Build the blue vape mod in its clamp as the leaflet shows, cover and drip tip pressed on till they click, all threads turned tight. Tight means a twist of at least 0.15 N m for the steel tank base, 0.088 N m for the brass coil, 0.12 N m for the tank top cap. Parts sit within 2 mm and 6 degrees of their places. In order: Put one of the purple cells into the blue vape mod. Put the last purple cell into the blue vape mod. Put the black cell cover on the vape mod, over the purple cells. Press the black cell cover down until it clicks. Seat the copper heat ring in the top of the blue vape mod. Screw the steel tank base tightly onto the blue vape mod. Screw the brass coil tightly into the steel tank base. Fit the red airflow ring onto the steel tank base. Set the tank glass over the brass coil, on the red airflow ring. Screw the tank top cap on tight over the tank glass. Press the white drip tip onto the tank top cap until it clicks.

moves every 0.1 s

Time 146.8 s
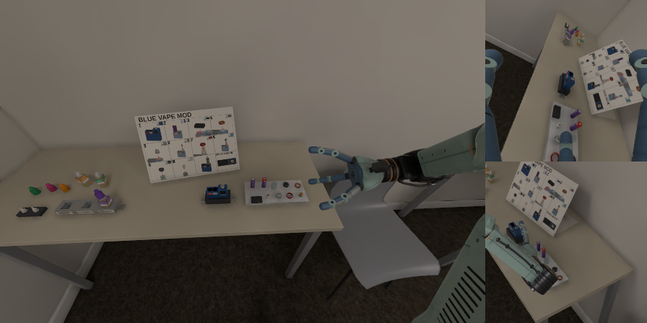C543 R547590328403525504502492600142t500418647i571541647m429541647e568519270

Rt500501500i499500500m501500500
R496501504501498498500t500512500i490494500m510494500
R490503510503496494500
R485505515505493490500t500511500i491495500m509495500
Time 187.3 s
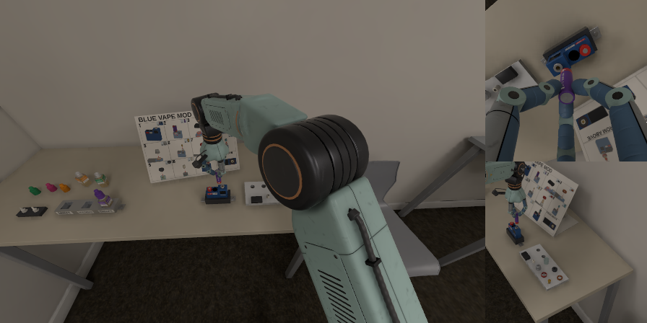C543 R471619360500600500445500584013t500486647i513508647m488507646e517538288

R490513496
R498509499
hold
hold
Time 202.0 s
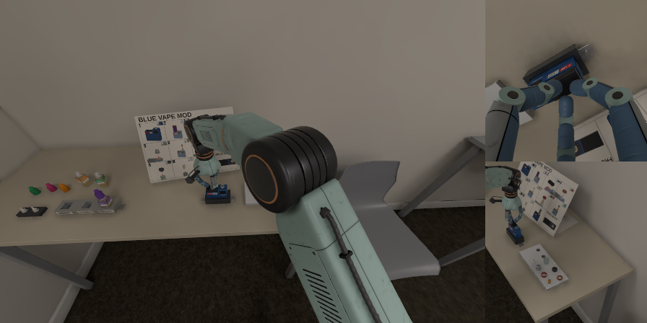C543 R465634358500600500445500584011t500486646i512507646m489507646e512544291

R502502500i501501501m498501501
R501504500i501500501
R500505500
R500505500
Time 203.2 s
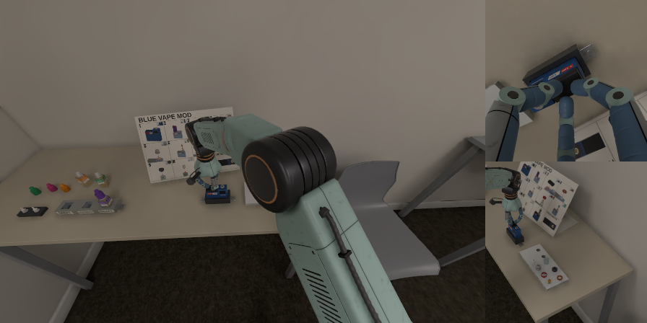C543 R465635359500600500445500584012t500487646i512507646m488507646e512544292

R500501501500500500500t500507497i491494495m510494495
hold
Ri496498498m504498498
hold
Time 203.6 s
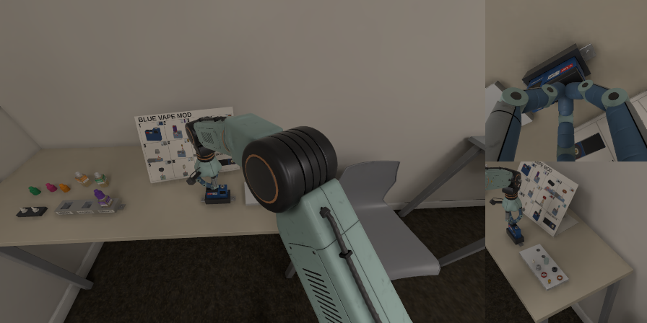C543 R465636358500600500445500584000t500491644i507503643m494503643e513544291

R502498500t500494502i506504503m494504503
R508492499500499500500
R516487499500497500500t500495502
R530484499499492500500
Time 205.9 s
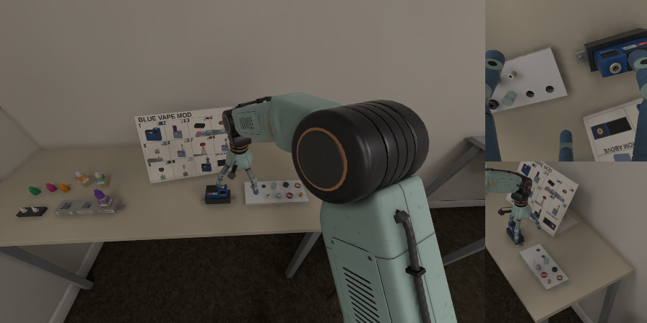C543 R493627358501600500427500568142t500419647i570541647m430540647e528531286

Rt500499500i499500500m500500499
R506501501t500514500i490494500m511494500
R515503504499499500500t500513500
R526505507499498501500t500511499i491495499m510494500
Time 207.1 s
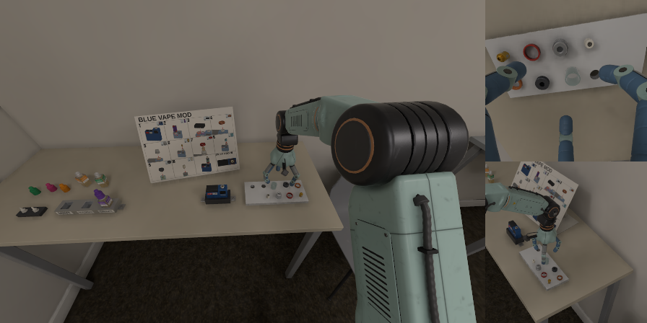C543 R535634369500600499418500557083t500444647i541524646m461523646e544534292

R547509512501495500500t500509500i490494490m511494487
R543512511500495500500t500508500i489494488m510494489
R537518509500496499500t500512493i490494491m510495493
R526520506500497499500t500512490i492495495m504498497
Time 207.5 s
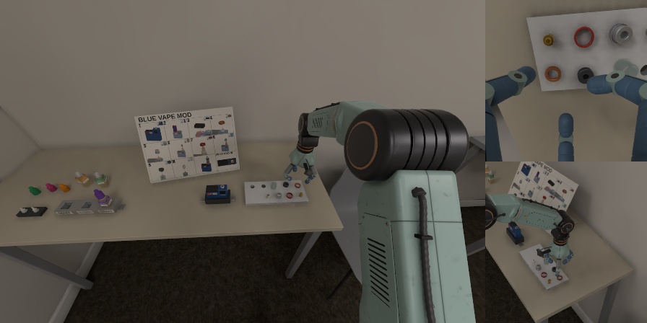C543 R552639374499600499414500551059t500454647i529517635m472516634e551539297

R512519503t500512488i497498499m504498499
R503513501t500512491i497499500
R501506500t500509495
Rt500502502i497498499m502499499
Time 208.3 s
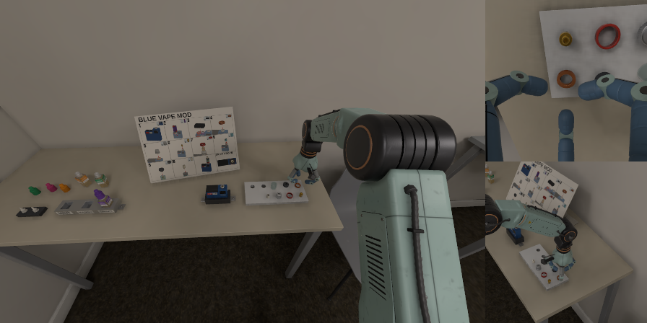C543 R558646375500600499413500550036t500471634i521512632m479512632e553542300

R500509500
R500516500
R500521500
R500520500
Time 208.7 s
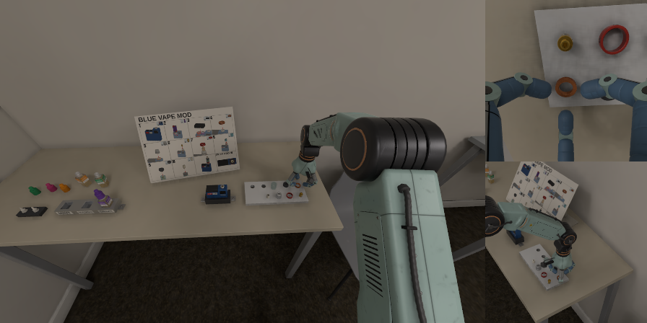C543 R558653375500600499413500550036t500474633i522513633m478513633e553544302

R500514500
R500508500
hold
Ri501500500
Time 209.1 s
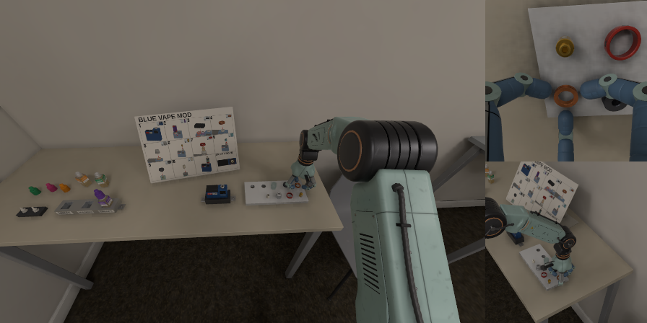C543 R558656375500600500413500550035t500474632i522513632m478512632e553546303

Rm500501501
Rt500501500i500500501
Rt500505501i496498501m504498501
hold
Rt500504500i496498500
Rt500503500i496497500m504498500
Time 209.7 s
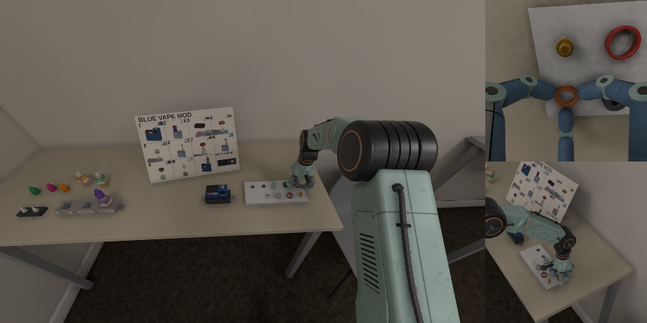C543 R558656375500600500413500550027t500479633i519511633m481511632e553546303

Rt500503500i496497500m504498500
Ri496498500
Rt500498500i501500500m504498500
Rt500502498i496497497m504498497
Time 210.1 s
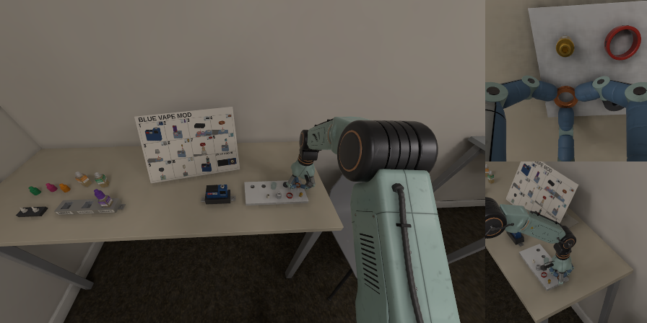C543 R558656375500600500413500550022t500480633i517510633m484509632e553546303

Rt500507495i489494493m510494493
Rt500513493i483490488m515492489
Rt500512493m515492489
hold
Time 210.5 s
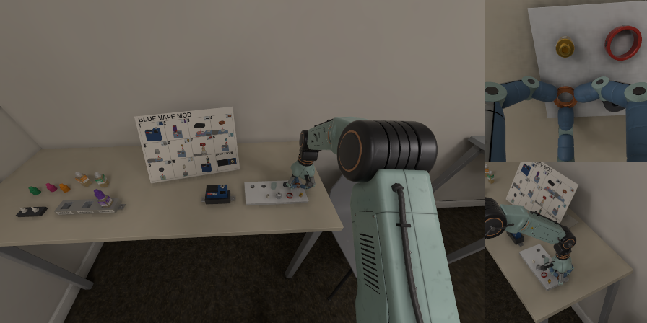C543 R558656375500600499413500550020t500481632i516509632m485508631e553546303

hold
R495492499
R488484497
R474480495
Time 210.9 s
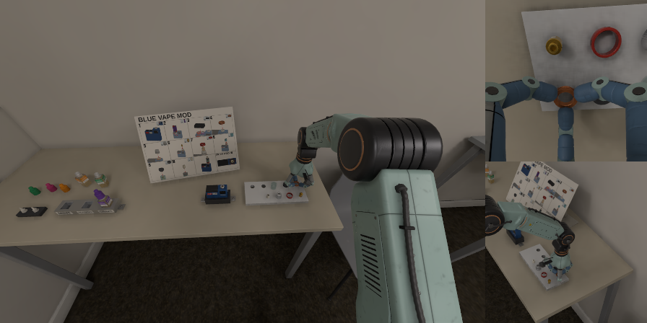C543 R554652374500600500413500550020t500481632i515509632m485508631e552544302

R461481492
R453483491
R451486491
R450488491
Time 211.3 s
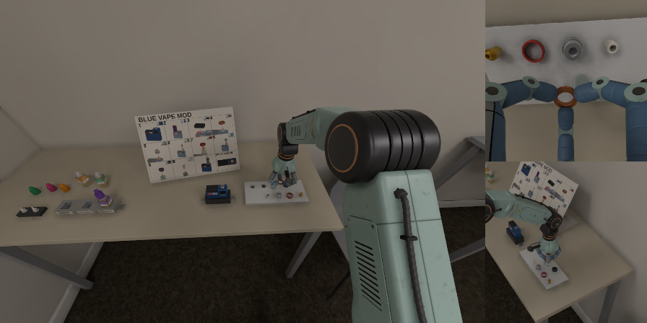C543 R533645370500600500413500550020t500481632i515509632m485508631e543538297

R450488491
R450488490
R449488490
R450488491
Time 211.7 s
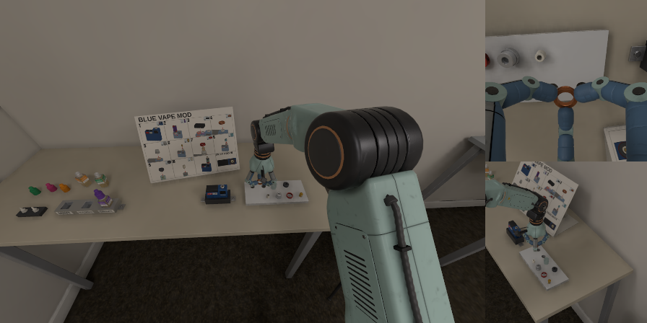C543 R511639366500600499413501550020t500481632i515509632m485508631e534536293

R450488491
R450490491
R450491490
R452492491
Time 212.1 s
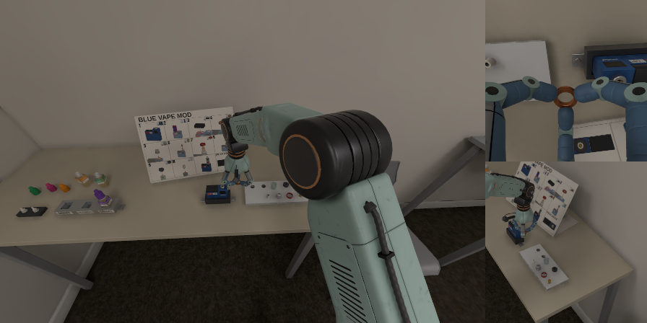C543 R488635361500600499413500550020t500481632i515509632m485508631e525537291

R456496492
R468503494500499500500i485489488
R481508496
R492507498
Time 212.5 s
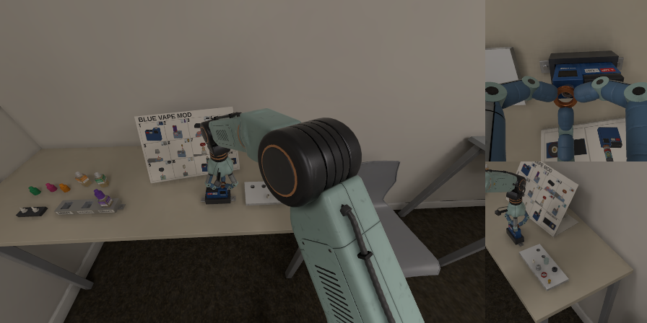C543 R476636359501600499413501549020t500481632i516509632m485508631e518540291

R498502500
hold
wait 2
R500501501
R500503501
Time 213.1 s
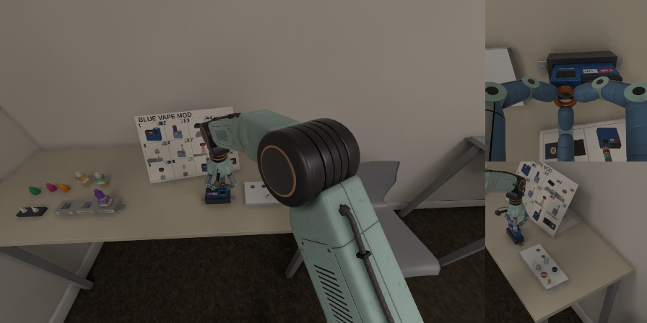C543 R476637359500600499413500549020t500481632i516509632m485508631e518540291

R500504501
R500504500
R500504500
R500503500
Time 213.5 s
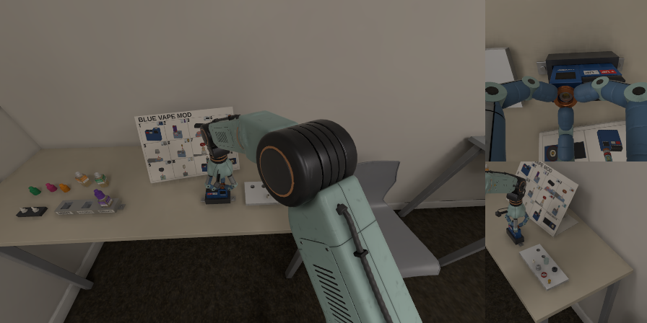C543 R476638359500600499413500549020t500481632i516509632m485508631e518541292

R500503500
R500503500
R500503500
R500503500
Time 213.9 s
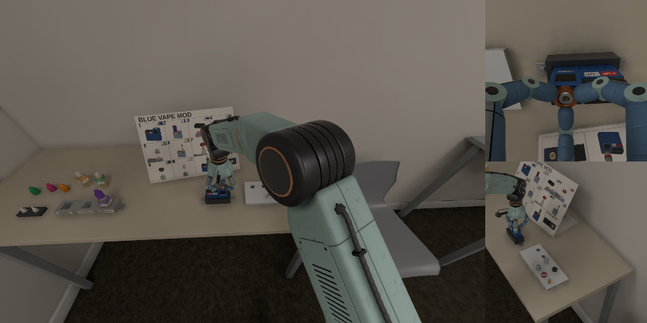C543 R476640359500600499413500549020t500481632i516509632m485508631e517541292

hold
hold
R500500500
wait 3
Rt500507496i491492493m509495494
Rt500501499i498499499m502499499
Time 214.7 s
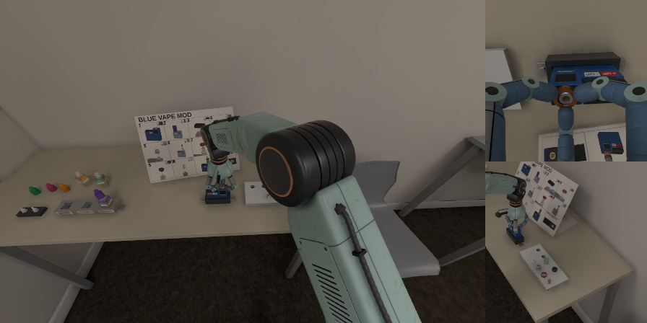C543 R476639359500600499413500549020t500481632i516509632m485508631e517541292

Rt500498500i501501500m499501500
Rt500496500i503502500m497502500
Rt500493500i506503500m494504500
Ri506504500m493504500
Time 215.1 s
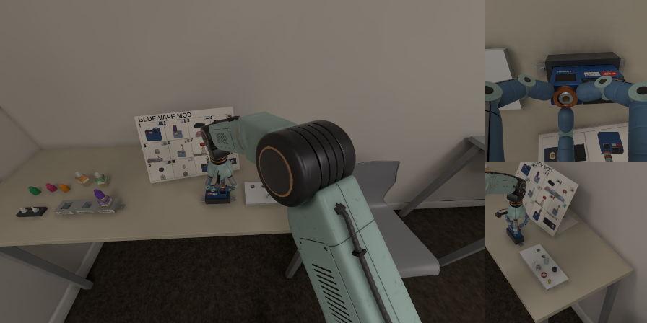C543 R476639359500600499413500549029t500476632i519511632m481511631e517541292

Rt500497501i507504501m495503501
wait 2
Ri503501501
hold
Ri501501501
hold
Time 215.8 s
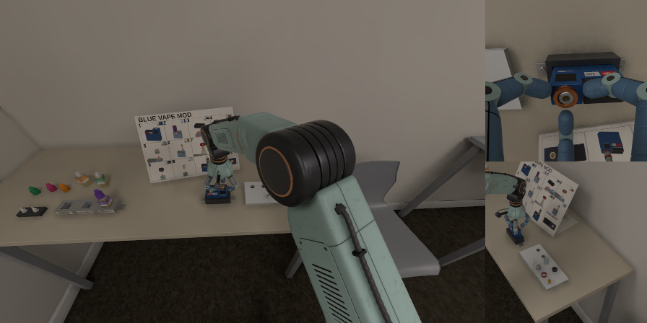C543 R476639359500600499413500549037t500474633i524514632m478513632e517541292

R501498500501499500500t500501500i500500501m501500500
R503490500502497501500t500504498i496498498m504498498
R509484500505494502500t500507497i492495496m508495496
R520485499511490503500t500508496i489494494m510494494
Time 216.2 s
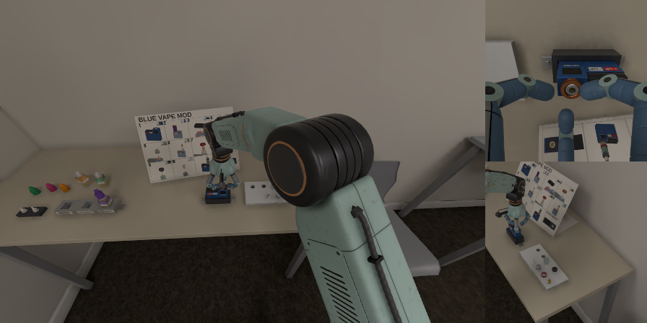C543 R479635359498600506410496543027t500479631i520512630m482510630e520537289

R528492498516488504500t500497502i501500502m497502502
R530498498519487503500
R529503498520485502500t500494503
R528505498519484501500
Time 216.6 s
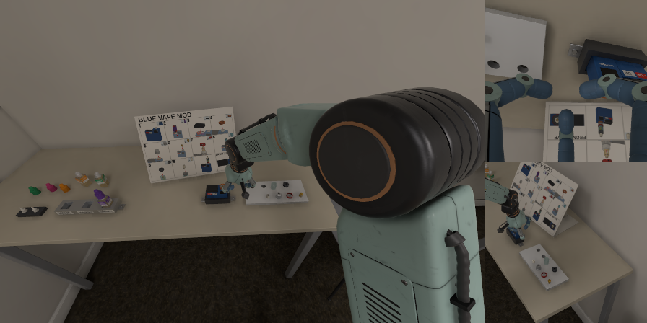C543 R490634359490595529404483522033t500475633i521512632m479512632e530525279

R530506498516483499500
R533508499512481495500
R534510500507480492500
R534510501502480490500
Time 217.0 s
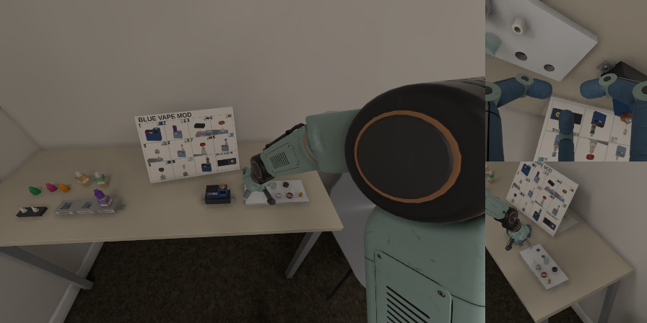C543 R506638359485589542401490488035t500475633i522512633m478513633e537521275

R534509501497480489500
R532508501491481488500
R528507502487483489500
R526507503484485490500
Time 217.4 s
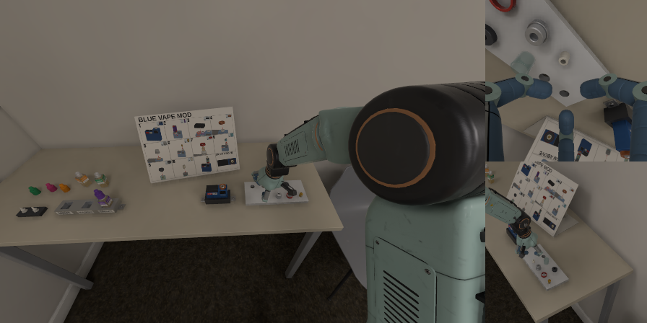C543 R520642360491596526408501462035t500475633i522512633m478513633e540523279

R526508502483485491500
R527510502483486492500
R526510502486488494500
R521511501491491496500
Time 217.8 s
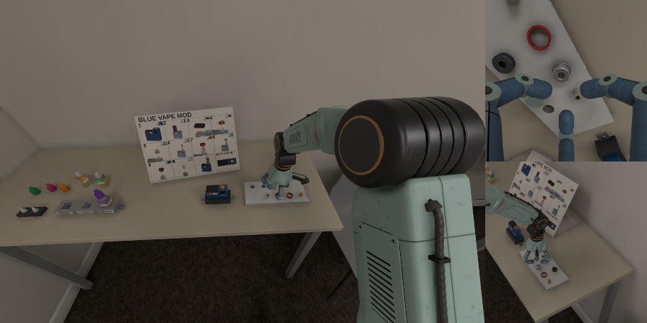C543 R531646360499600502417500444035t500475633i522512633m478513633e542531289

R514510500496494498500
R507506500
R502501500
hold
hold
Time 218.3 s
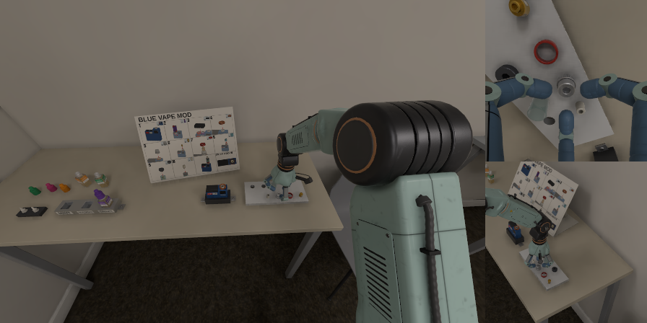C543 R534648360500600500420500441035t500475633i522512633m478513633e543533291

R500505500
R500510500
R500513500
R500514500
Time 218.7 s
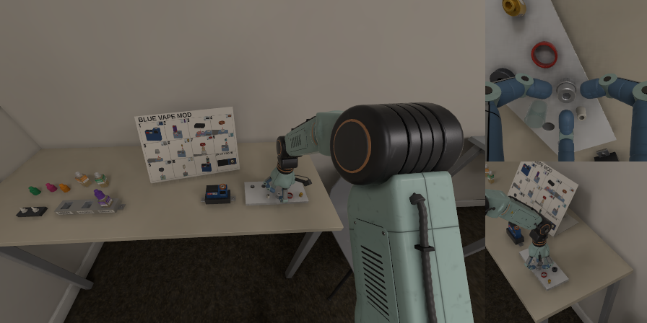C543 R534651360500600500419500441035t500475633i522512633m478513633e543534293

R500512500
R500508500
R500504500
hold
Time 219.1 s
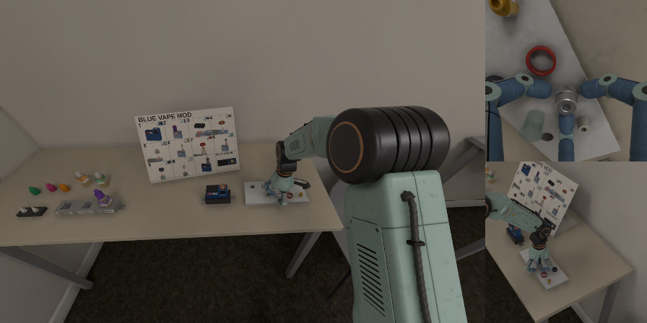C543 R534656360500600500419500441035t500475633i522512633m478513633e543536295

hold
Rt500506500i495498500m504497500
hold
Rt500506500i495498500m504497500
Rt500504500i495497500m505497500
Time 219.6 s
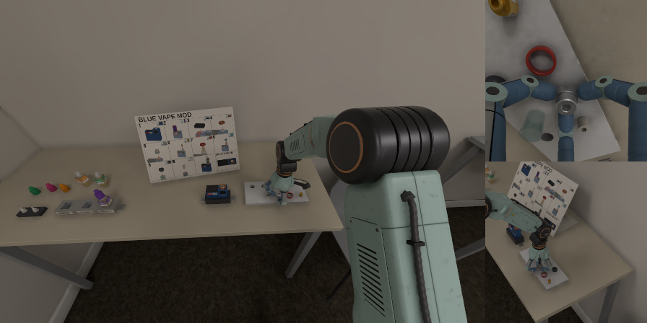C543 R534656360500600500419500441026t500480633i518511633m481511633e543536295

Rt500503500i496497500m505498500
Rt500498500i500499500m505498500
Rt500501498i496497497m504498497
Rt500507495i489494492m510494492
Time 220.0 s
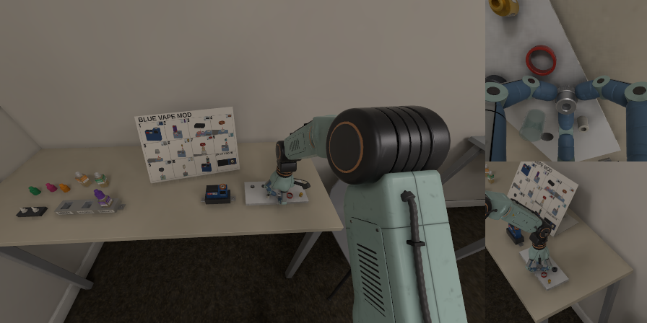C543 R534655360500600500419500441022t500480633i517509633m484509633e543536295

Rt500512492i484492488m514492488
Rt500508495i487494491m511494492
hold
Ri488494493
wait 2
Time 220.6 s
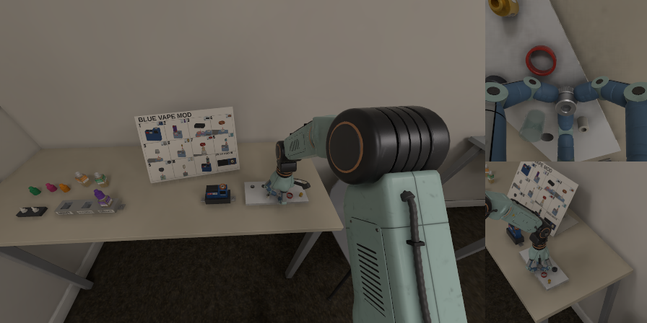C543 R534656360500600500419500441020t500482632i516509632m485508632e543536295

R496490500500497500500
R489480500500493500500
R476476500500486500500
R464477500500480500500
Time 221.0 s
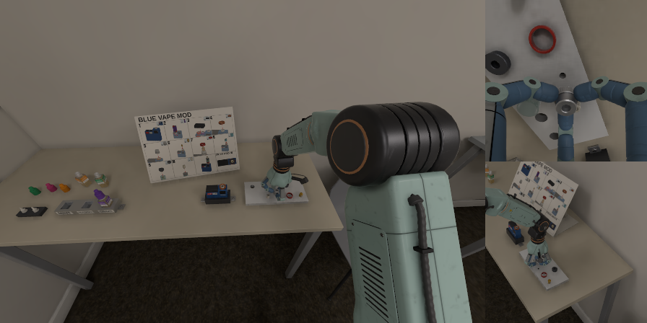C543 R528649360500600500427500432020t500482632i516509632m485508632e540533292

R460481500500476500500
R461485500500475500500
R463487500500475500500
R465488500499475500500
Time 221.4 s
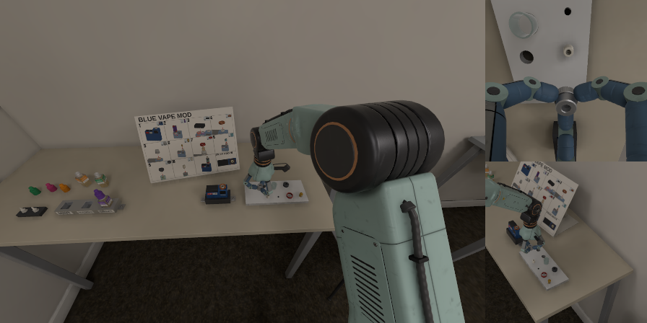C543 R511641359500600500457501410020t500482632i516509632m485508632e534532289

R465489500500475500500
R465489500500474501500
R464489499500474501500
R462489500500475500500t500508495i486493491m512493491
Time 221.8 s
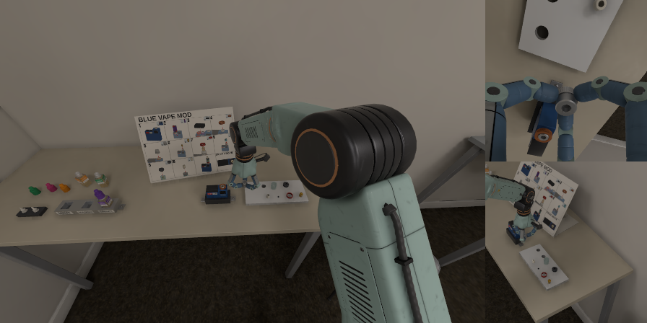C543 R496636359500600500496500400020t500482632i516509632m485508632e527534289

R458490500500476500500t500510494i485492489m514492490
R459493500500478501500i484491489m515491489
R467500500500484501500
R479505500500490500500t500511493i483491488m515491488
